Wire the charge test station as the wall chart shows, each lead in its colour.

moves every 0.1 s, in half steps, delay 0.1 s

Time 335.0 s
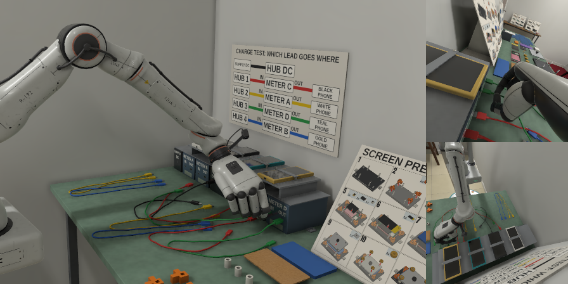C514 R536628534530595508543494410000t526559654i527574657m509564589r486561579l469559572e423512513

hold
Rt501517491
hold
hold
hold
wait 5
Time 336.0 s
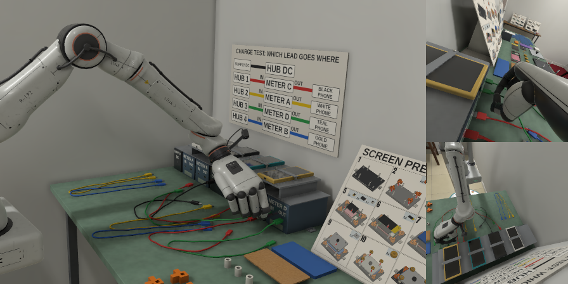C514 R536628534530595508543494410000t526559654i527574657m509564589r486561579l469559572e423512513

hold
hold
hold
hold
hold
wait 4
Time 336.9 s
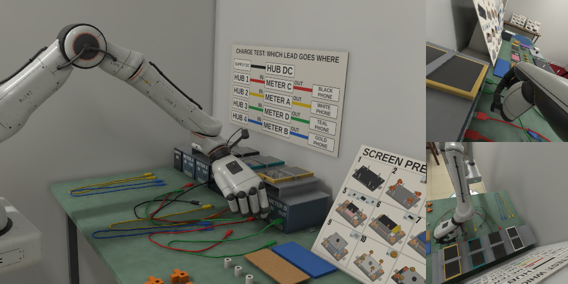C514 R536628534530595508543494410000t526559654i527574657m509564589r486561579l469559572e423512513

hold
hold
hold
hold
hold
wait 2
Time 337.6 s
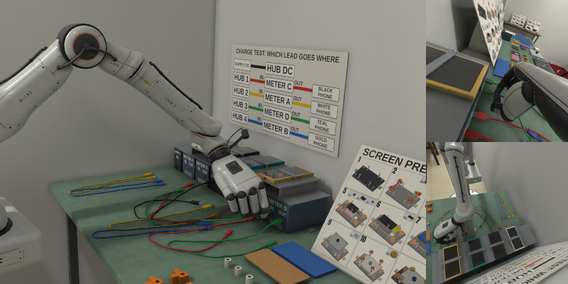C514 R536628534530595508543494410000t526559654i527574657m509564589r486561579l469559572e423512513

hold
hold
hold
hold
hold
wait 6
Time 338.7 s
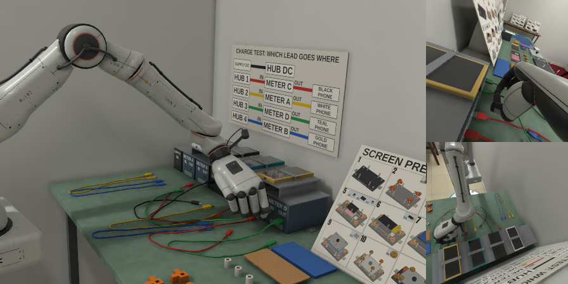C514 R536628534530595508543494410000t526559654i527574657m509564589r486561579l469559572e423512513

hold
hold
hold
hold
hold
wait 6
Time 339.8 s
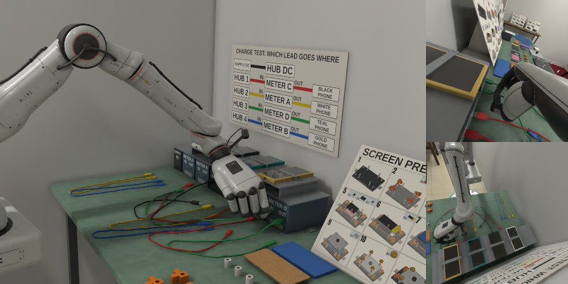C514 R536628534530595508543494410000t526559654i527574657m509564589r486561579l469559572e423512513

hold
hold
hold
hold
hold
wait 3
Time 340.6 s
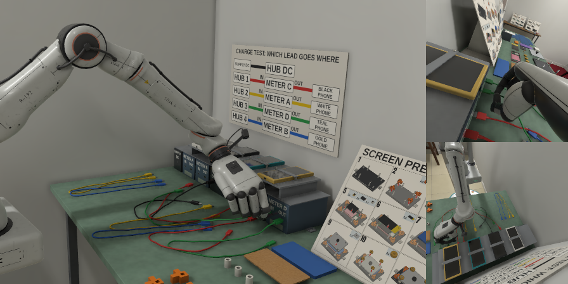C514 R536628534530595508543494410000t526559654i527574657m509564589r486561579l469559572e423512513

hold
hold
hold
hold
hold
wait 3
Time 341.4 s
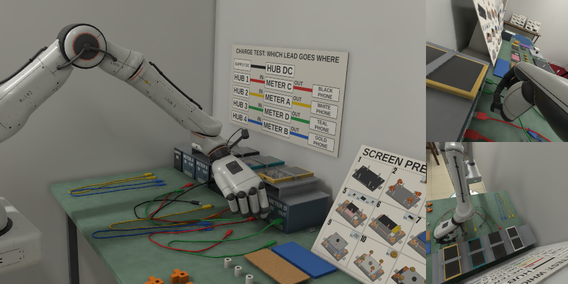C514 R536628534530595508543494410000t526559654i527574657m509564589r486561579l469559572e423512513

hold
hold
hold
hold
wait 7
R487506491
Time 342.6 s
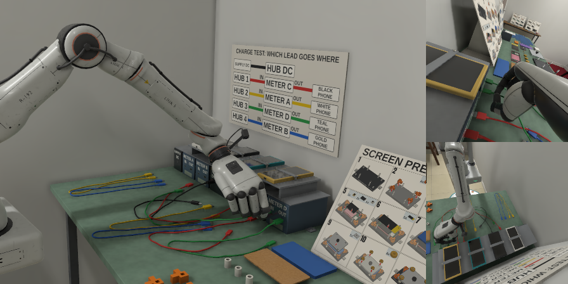C514 R536628534530595508543494410000t526559654i527574657m509564589r486561579l469559572e423512513

R487510491
R487512491
R485512492
hold
hold
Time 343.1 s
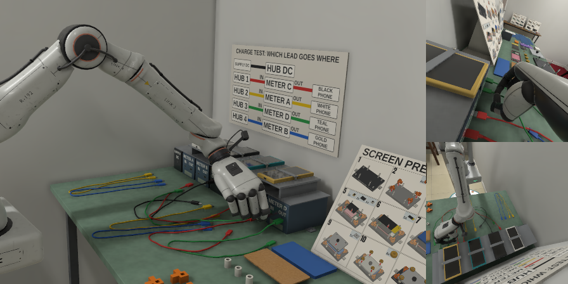C514 R536629534530595508543494410000t526559654i527574657m509564589r486561579l469559572e423512514

hold
hold
hold
hold
hold
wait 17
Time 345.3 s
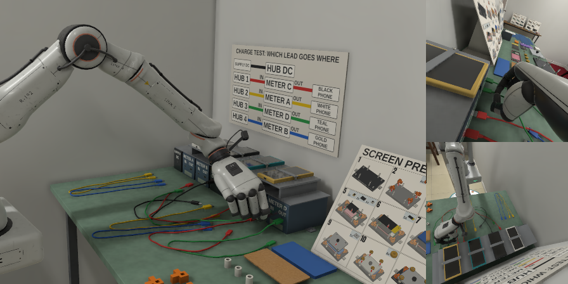C514 R536629534530595508543494410000t526559654i527574657m509564589r486561579l469559572e423512514

hold
hold
hold
hold
hold
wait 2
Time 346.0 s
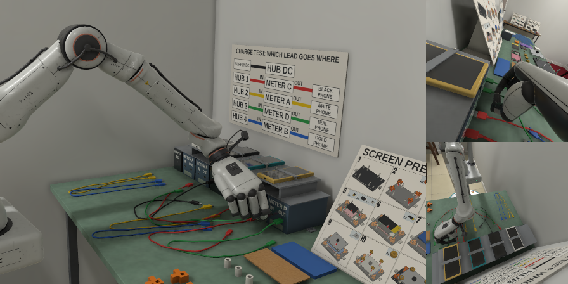C514 R536629534530595508543494410000t526559654i527574657m509564589r486561579l469559572e423512514

hold
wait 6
R485504490
R482500488
R482498486
R482496486
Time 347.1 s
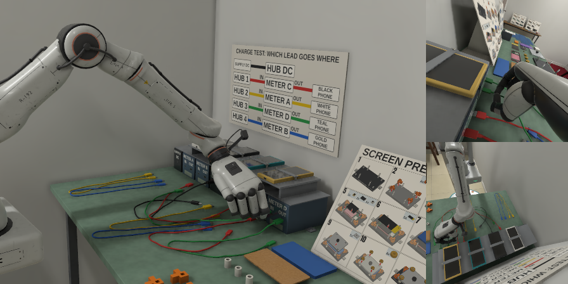C514 R535628534530595508543494410000t526559654i527574657m509564589r486561579l469559572e423512513

hold
hold
Ri504482488
hold
hold
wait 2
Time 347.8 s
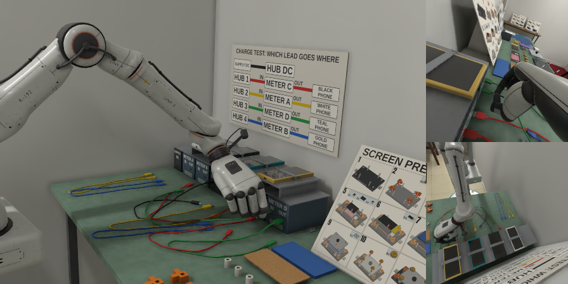C514 R535628533530595508543494410000t526559654i526574657m509564589r486561579l469559572e423511513

hold
hold
hold
hold
hold
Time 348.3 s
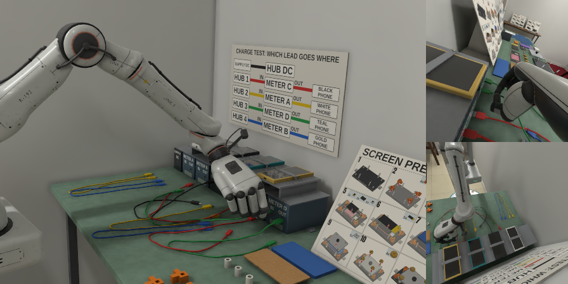C514 R535628533530595508543494410000t526559654i526574657m509564589r486561579l469559572e423511513

hold
hold
hold
hold
hold
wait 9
